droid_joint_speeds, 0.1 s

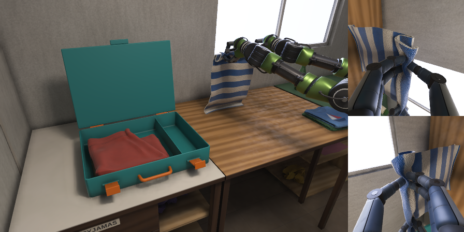R joints -27 62 42 -95 -44 -96, 918 30 355, 85 -26 -46, -44 14 -89, 0, tips 0 -8 143, 12 8 144, -12 8 145. L joints 3 56 53 76 -21 110, 973 189 353, 85 -27 -46, 44 -14 89, 2, tips 0 9 143, 12 -9 144, -12 -10 145. Torso joints 555. Base. Camera 252 1156 620, 68 -58 -46, -65 -76 -1

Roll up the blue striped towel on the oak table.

[-0.09, -0.28, 0.47, 0.56, -0.17, -0.56, 1.00, 0.000, 0.000, 0.000, 0.000, 0.000, 0.000, 0.000, 0.000, 0.000, 0.05, -0.30, 0.51, -0.92, -0.34, 0.89, 1.00, 0.000, 0.000, 0.000, 0.000, 0.000, 0.000, 0.000, 0.000, 0.000, 0.000, 0.000, 0.000, 0.00]
